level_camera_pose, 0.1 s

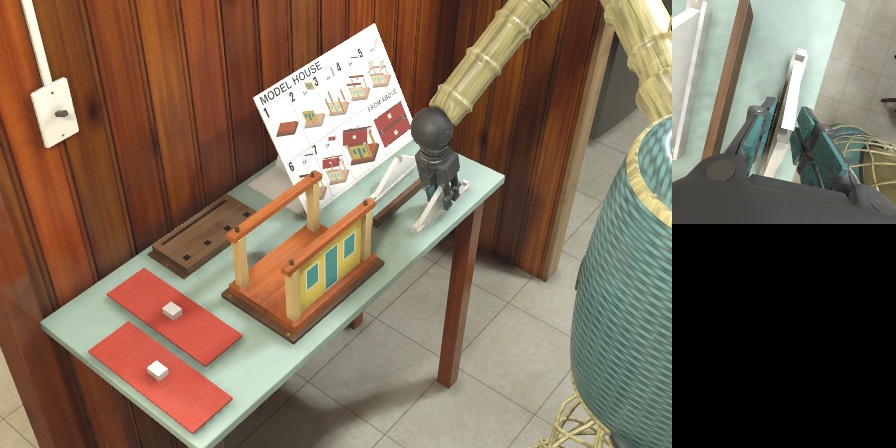R 243 1256 1508, 20 95 24, 77 0 -64, 30. Camera 1302, 0 67 75, 100 0 0
R561814627520595524577500436030

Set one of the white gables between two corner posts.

R561814627519595524577500436000
